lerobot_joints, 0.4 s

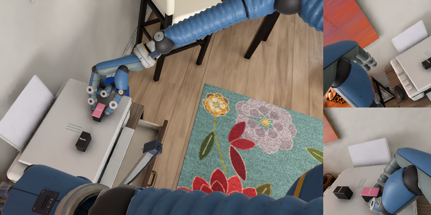R joints 82 40 65 67 -2 -16 -28, 868 -192 896, 0 76 -64, 100 0 0, 10, tips 27 48 198, 29 99 201, 11 70 119, -18 65 107. L joints 145 -12 1 100 18 -8 -6, 770 166 1112, 0 0 -100, -100 0 0, 154, tips 26 17 196, 37 -167 198, 7 -168 200, -22 -169 194. Torso joints 324. Camera 612 220 1701, 6 -51 -86, -95 -29 11
{"right_j1.pos": 82.5, "right_j2.pos": 39.7, "right_j3.pos": 65.0, "right_j4.pos": 66.8, "right_j5.pos": -1.7, "right_j6.pos": -16.1, "right_j7.pos": -28.5, "right_grip.pos": 7, "right_thumb_x.pos": 26.6, "right_thumb_y.pos": 48.3, "right_thumb_z.pos": 198.3, "right_index_x.pos": 28.8, "right_index_y.pos": 98.9, "right_index_z.pos": 200.9, "right_middle_x.pos": 10.8, "right_middle_y.pos": 69.7, "right_middle_z.pos": 119.5, "right_ring_x.pos": -18.4, "right_ring_y.pos": 64.8, "right_ring_z.pos": 106.6, "left_j1.pos": 145.0, "left_j2.pos": -11.9, "left_j3.pos": 1.2, "left_j4.pos": 99.8, "left_j5.pos": 18.2, "left_j6.pos": -7.8, "left_j7.pos": -6.3, "left_grip.pos": 100, "left_thumb_x.pos": 26.4, "left_thumb_y.pos": 17.3, "left_thumb_z.pos": 196.4, "left_index_x.pos": 37.1, "left_index_y.pos": -167.1, "left_index_z.pos": 198.5, "left_middle_x.pos": 7.1, "left_middle_y.pos": -167.7, "left_middle_z.pos": 199.6, "left_ring_x.pos": -22.1, "left_ring_y.pos": -168.6, "left_ring_z.pos": 193.7, "t1.pos": 324.2}

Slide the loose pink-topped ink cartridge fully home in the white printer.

{"right_j1.pos": 83.0, "right_j2.pos": 39.8, "right_j3.pos": 64.6, "right_j4.pos": 67.3, "right_j5.pos": -1.7, "right_j6.pos": -16.0, "right_j7.pos": -28.2, "right_grip.pos": 0, "right_thumb_x.pos": 29.2, "right_thumb_y.pos": 76.1, "right_thumb_z.pos": 189.3, "right_index_x.pos": 32.9, "right_index_y.pos": 70.9, "right_index_z.pos": 190.8, "right_middle_x.pos": 10.8, "right_middle_y.pos": 69.3, "right_middle_z.pos": 112.4, "right_ring_x.pos": -18.4, "right_ring_y.pos": 64.9, "right_ring_z.pos": 99.3, "left_j1.pos": 145.0, "left_j2.pos": -11.9, "left_j3.pos": 1.2, "left_j4.pos": 99.8, "left_j5.pos": 18.2, "left_j6.pos": -7.8, "left_j7.pos": -6.3, "left_grip.pos": 100, "left_thumb_x.pos": 26.4, "left_thumb_y.pos": 17.3, "left_thumb_z.pos": 196.4, "left_index_x.pos": 37.1, "left_index_y.pos": -167.1, "left_index_z.pos": 198.5, "left_middle_x.pos": 7.1, "left_middle_y.pos": -167.7, "left_middle_z.pos": 199.6, "left_ring_x.pos": -22.1, "left_ring_y.pos": -168.6, "left_ring_z.pos": 193.7, "t1.pos": 324.2}
